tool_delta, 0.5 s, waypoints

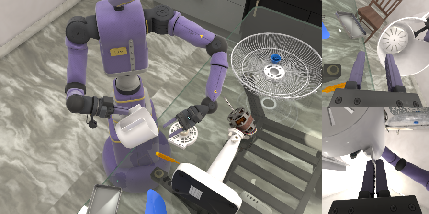R -141 1002 776, 92 38 10, -19 19 96, 2. L 19 1053 725, -85 20 -49, -51 -49 70, 31. Camera 1259, -1 78 62, 100 1 0

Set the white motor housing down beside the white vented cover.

R499500500500500499498 L506503506495501502500
